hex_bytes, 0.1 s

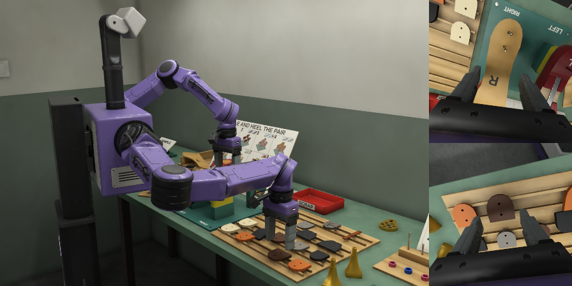R 170 557 1131, 0 100 0, -60 0 80, 66. L 33 451 1465, 0 100 0, -72 0 69, 68. Base. Camera 621, -1 23 97, 100 3 0

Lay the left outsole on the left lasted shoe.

8008008008008008004D47808F67CB8017FF76E465800800800
